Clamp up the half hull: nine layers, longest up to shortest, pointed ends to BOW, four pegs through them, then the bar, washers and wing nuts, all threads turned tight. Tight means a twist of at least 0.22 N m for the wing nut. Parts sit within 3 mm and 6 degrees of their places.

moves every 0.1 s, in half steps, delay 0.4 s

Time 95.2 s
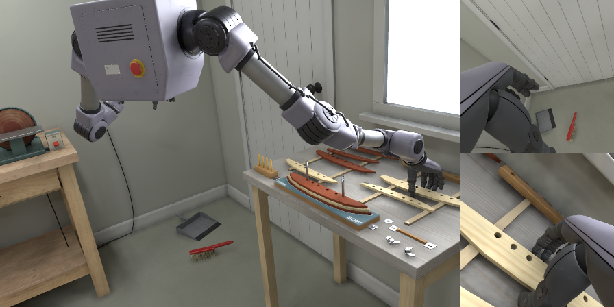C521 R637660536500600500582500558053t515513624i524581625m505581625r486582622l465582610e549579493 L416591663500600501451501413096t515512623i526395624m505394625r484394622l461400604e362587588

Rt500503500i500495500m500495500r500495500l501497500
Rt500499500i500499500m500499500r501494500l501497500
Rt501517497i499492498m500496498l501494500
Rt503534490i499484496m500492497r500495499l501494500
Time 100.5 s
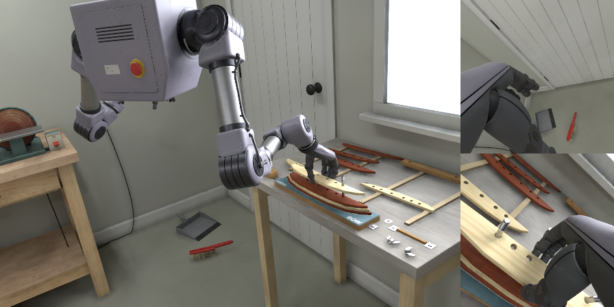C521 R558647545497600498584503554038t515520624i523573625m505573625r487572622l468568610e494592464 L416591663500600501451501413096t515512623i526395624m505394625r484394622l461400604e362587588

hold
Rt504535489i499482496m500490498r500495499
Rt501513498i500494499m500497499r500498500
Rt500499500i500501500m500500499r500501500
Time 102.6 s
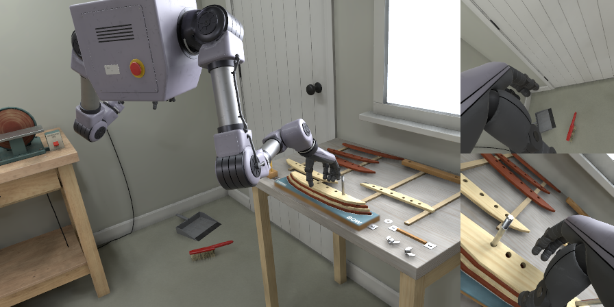C521 R560645549498600499584502554055t515511624i524582626m505582625r486582622l465582610e496594468 L416591663500600501451501413096t515512623i526395624m505394625r484394622l461400604e362587588

R552510604
R554510603502502499500
R552510601500504497500
R551510600
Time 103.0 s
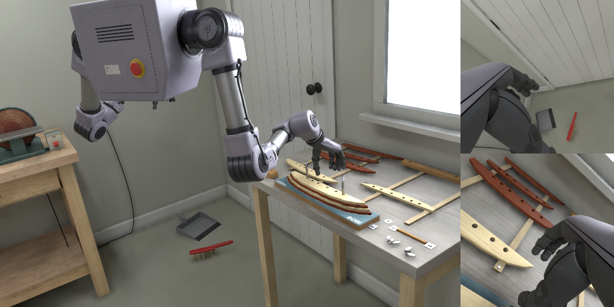C521 R571646570498600499585502553055t515511624i524582626m505582625r486582622l465582610e502600492 L416591663500600501451501413096t515512623i526395624m505394625r484394622l461400604e362588588

R551510603
R552510601502502499500
R550516595502504499500
R536534568
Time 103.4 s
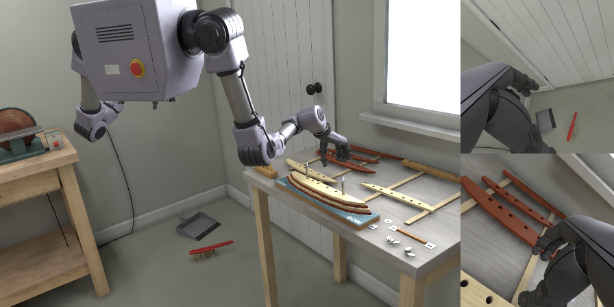C521 R581648592499600499586502551055t515512624i524582626m505582625r486582622l465582610e510598516 L416591663500600501451501413096t515512623i526395624m505394625r484394622l461400604e362588588

R522550541500502497500
R508550514
R501538502
R499522498
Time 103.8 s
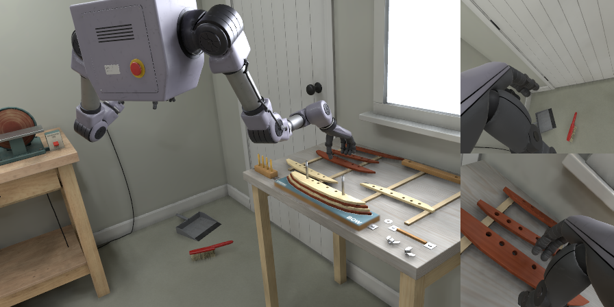C521 R591652611499600499587501550055t515512624i524582626m505582625r486582622l465582610e519588538 L416591664500600501451501413096t515512623i526395624m505394625r484394622l461400604e362588588

hold
hold
hold
Rt500502500i500498500m500498500r500498500
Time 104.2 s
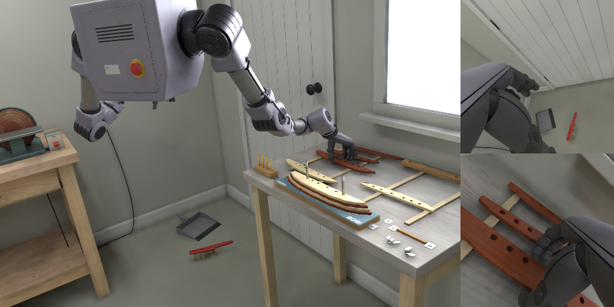C521 R592660613500600499587501550055t515512624i524582626m505582625r486582622l465582610e521585543 L416591663500600501451501413096t515512623i526395624m505394625r484394622l461400604e362587588

Rt500505500i500495500m500495500r500495500l501497500
hold
Rt500505500i500495500m500495500r500495500
Rt500504500i499494500m500495500r500494500l501497500
Rt500504500i499494500m500495500
Rt500504500i499494500m500495500r501494500
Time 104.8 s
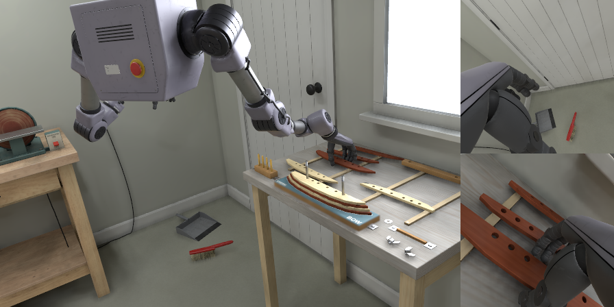C521 R592660613500600499587500550049t515514624i523579626m505579625r486579622l465581610e521585543 L416591663500600501451501413096t515512623i526395624m505394625r484394622l461400604e362587588

Rt500501500i500499500m500495500r501494500l501497500
Rt500499500m500498500r501494500
Rt501517497i499490498m500497499r500497499l501495500
Rt503536489i498481495m500493497r500495498l502493499
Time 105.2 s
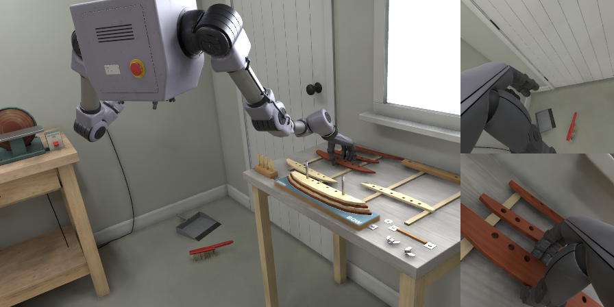C521 R592660613500600499587500550039t515518624i523573626m505573625r487573622l466577610e521585543 L416591663500600501451501413096t515512623i526395624m505394625r484394622l461400604e362587588

Rt505547481i498475491m500488495r501492498l502492499
R500496500t505544482r501492498
R502476499t505545481i498473490m500486495l501496500
R497454492i498474491
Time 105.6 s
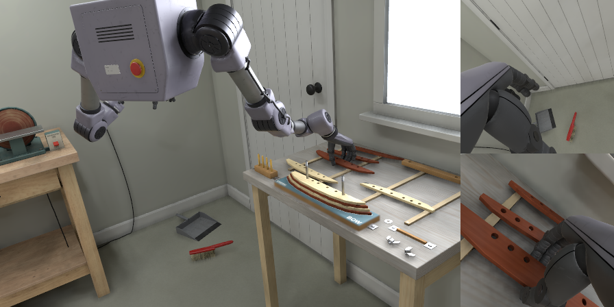C521 R592660613500600499587500550036t515519624i523570626m505570625r487569622l466573610e521585543 L416591663500600501451501413096t515512623i526395624m505394625r484394622l461400604e362587588

R484444467500498500500
R467448439m500487496
R457454417500498500500
R456460412
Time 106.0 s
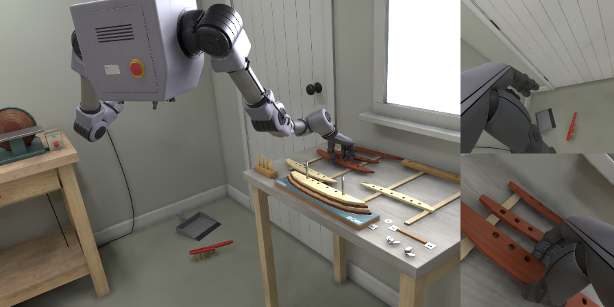C521 R592657613500600500587500550034t515521624i523570625m505570625r487569622l468566609e520587540 L416591663500600501451501413096t515512623i526395624m505394625r484394622l461400604e362587588

R456464410
R456466410498498501500
R455466411
R455466411
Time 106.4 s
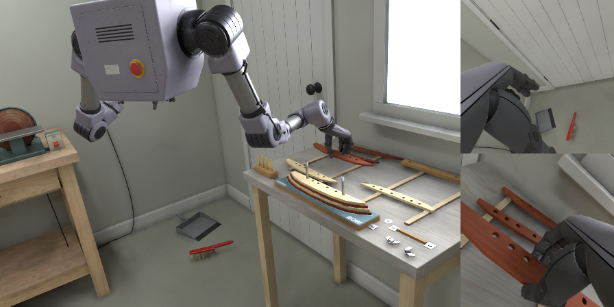C521 R585646600501600500586499551034t515521624i523570625m505570625r487569622l468565609e512596522 L416591663500600501451501413096t515512623i526395624m505394625r484394622l461400604e362587588

R456466410500498500500
R456466410
R455466408
R455468411500498503500
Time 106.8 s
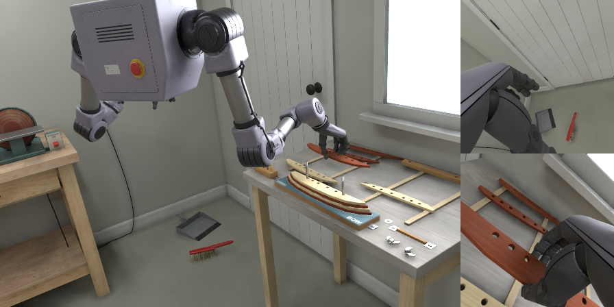C521 R576639582501600500586500551034t515521624i523570625m505570625r487569622l468565609e505600502 L416591663500600501451501413096t515512623i526395624m505394625r484394622l461400604e362587588

R453470409
R458474411
R467488432
R477500455
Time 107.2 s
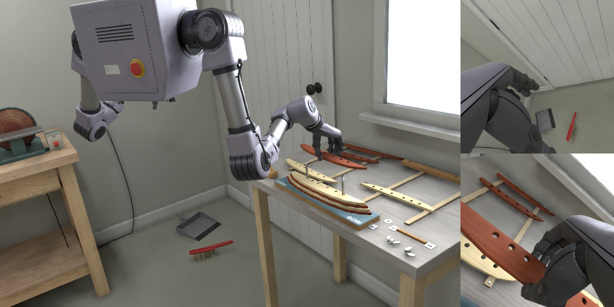C521 R567631563501600500585499552034t515521624i523570625m505570625r487569622l468565609e501598480 L416591663500600501451501413096t515512623i526395624m505394625r484394622l461400604e362587588

R489504480
R498502494
hold
hold
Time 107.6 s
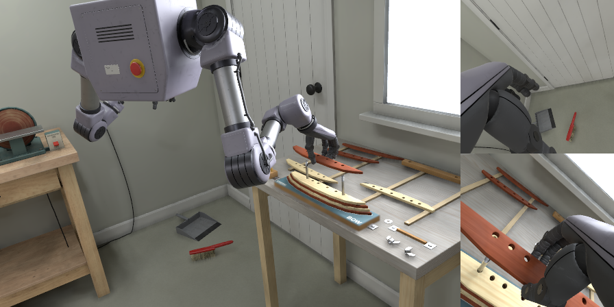C521 R559627547500600500585500553034t515521624i523570625m505570625r487569622l468565609e500590461 L416591663500600501451501413096t515512623i526395624m505394625r484394622l461400604e362587588

R503514500498496501500
R504524499498494501500
R504522499
R502516499
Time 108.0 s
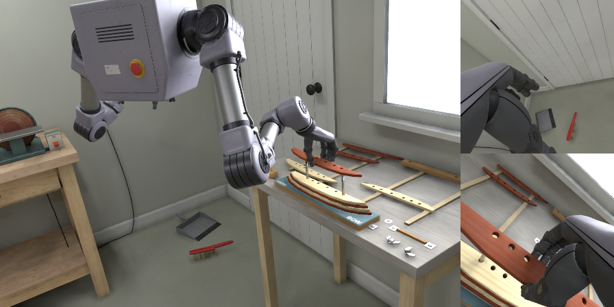C521 R558628545500600500585500553034t515521624i523570625m505570625r487569622l468565609e500589460 L416591663500600501451501413096t515512623i526395624m505394625r484394622l461400604e362587588

R500512500
R500510500
hold
hold
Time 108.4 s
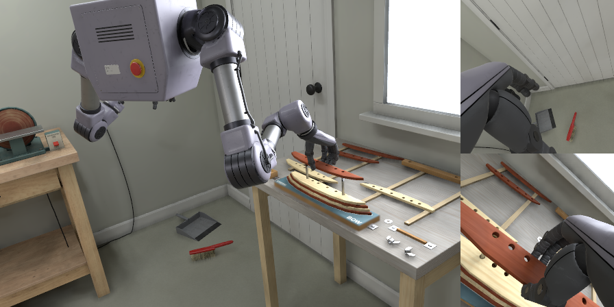C521 R559632545499600499583501555034t515521624i523570625m505570625r487569622l468565609e500589460 L416591663500600501451501413096t515512623i526395624m505394625r484394622l461400604e362587588

R500500500
hold
R501502502498500501500
R504506502497500505500
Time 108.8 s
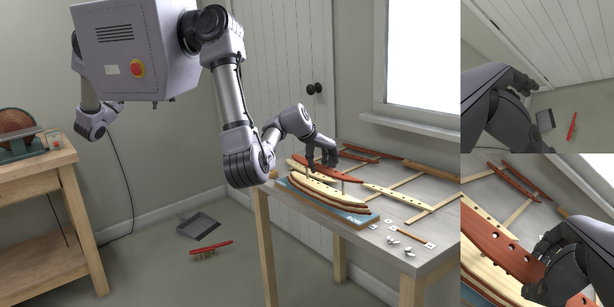C521 R559633545499600500583501555034t515521624i523570625m505570625r487569622l468565609e500589460 L416591663500600501451501413096t515512623i526395624m505394625r484394622l461400604e362587588

R505512503493500511500
R505514503493500511500
R504516502
R503518500502500499500
R500522500503500495500
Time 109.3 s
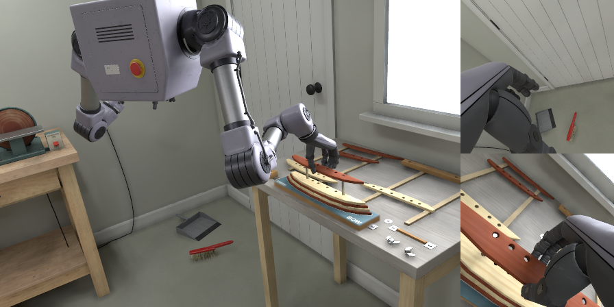C521 R559635545495600497583506555034t515521624i523570625m505570625r487569622l468565609e502590461 L416591663500600501451501413096t515512623i526395624m505394625r484394622l461400604e362587588

R499534498505500491500
R496550498505500491500
R498550497504500492500
R499538498
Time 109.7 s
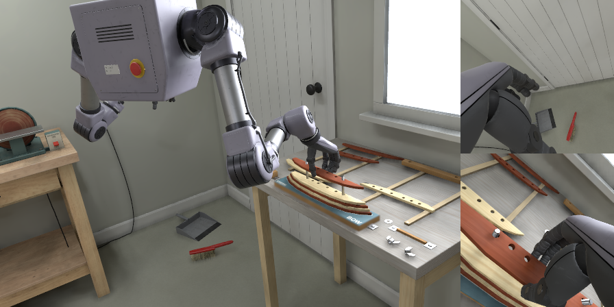C521 R559639545495600497583506555034t515520625i523570625m505570625r487569622l468565609e501591462 L416591663500600501451501413096t515512623i526395624m505394625r484394622l461400604e362587588

R500518500
R500508500
hold
hold
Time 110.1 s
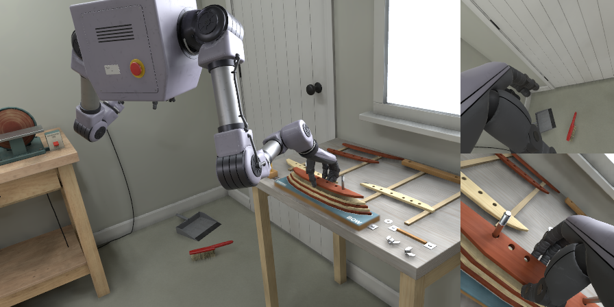C521 R559648545500600499584501555034t515521625i523570625m505570625r487569622l468565609e494592464 L416591663500600501451501413096t515512623i526395624m505394625r484394622l461400604e362587588

R500500500
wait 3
R500500500
hold
hold
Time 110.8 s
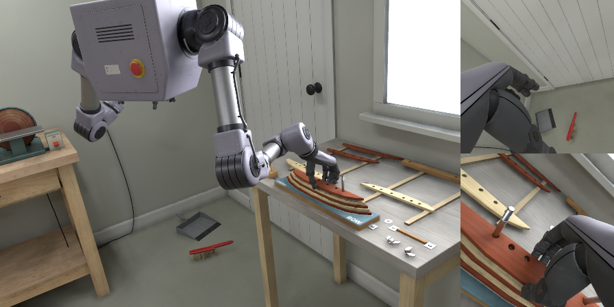C521 R559648545500600499584501555034t515521625i523570626m505570625r487569622l468565609e494592464 L416591663500600501451501413096t515512623i526395624m505394625r484394622l461400604e362587588

hold
Rt505544482i498475492m500488496
Rt502522494i499488497m500494498r500496499
Rt500499500i500499500m500499500r500500501
Ri500501500m500501500r500501500l500501500
hold
Rt500501500i500501500m500501500r500501499l500502500
Rt500500499i500501500m500502500r500502500l499502500
Rt500496500i500505500m500506500r500505500l499506500
Rt500494500i501509500m500508500r499508500l498511500
Rt500494500m500508500r499508500l497512500
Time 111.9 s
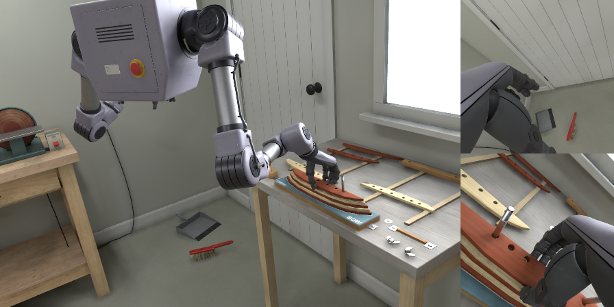C521 R559648545500600499584501555039t515518625i523572626m505571625r487570622l468566609e494592464 L416591663500600501451501413096t515512623i526395624m505394625r484394622l461400604e362587588

Rt500498500i500504500m500504500
Ri500500499m500501500
Rt500501500i500499500
R500486500t500501500
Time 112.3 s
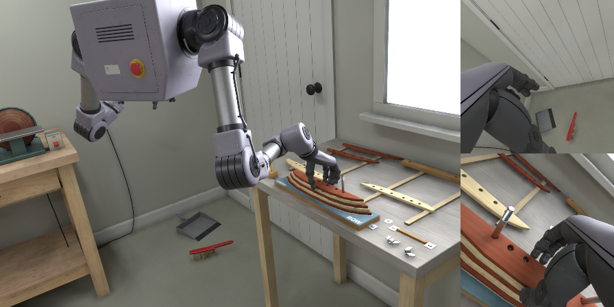C521 R559648545500600499584501555050t515513624i523579626m505578626r487577622l466574609e494592464 L416591663500600501451501413096t515512623i526395624m505394625r484394622l461400604e362587588

R501466502t500501500
R509460524500502500500
R518468558501506502500
R526482587501510502500
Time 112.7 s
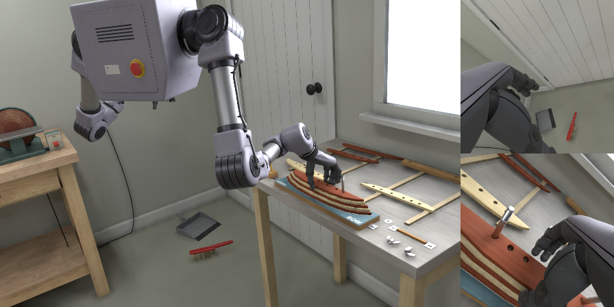C521 R559648545500600499584501555053t515513624i523580625m505580626r486580622l465580609e494592464 L416591663500600501451501413096t515512623i526395624m505394625r484394622l461400604e362587588

R530498596500510500500
R532512598499510498500
R530520596499510498500
R531524593502512499500
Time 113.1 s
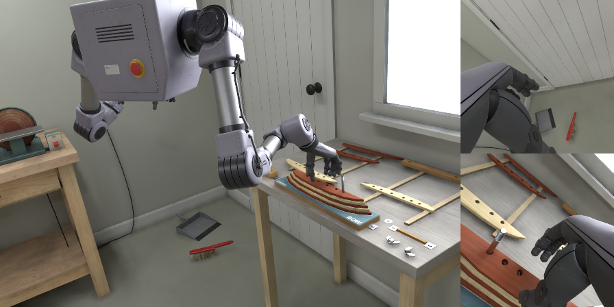C521 R561641553499600500585501553052t515513624i523580626m505580626r486580622l465580609e496596474 L416591663500600501451501413096t515512623i526395624m505394625r484394622l461400604e362587588

R529524592502512499500
R531524593502510499500
R531522593502510499500
R526520581502510499500
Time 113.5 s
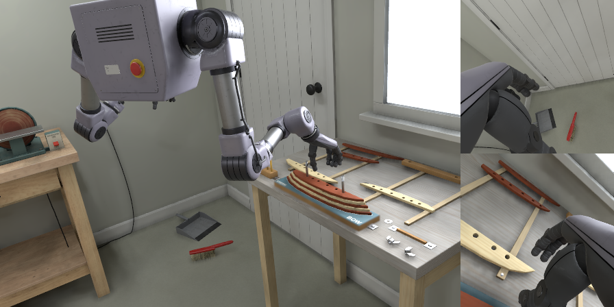C521 R568644573499600499589501546052t515513624i523580626m505580626r486580622l465580609e497601499 L416591663500600501451501413096t515512623i526395624m505394625r484394622l461400604e362588588

R520516561500508500500
R510510535
hold
hold
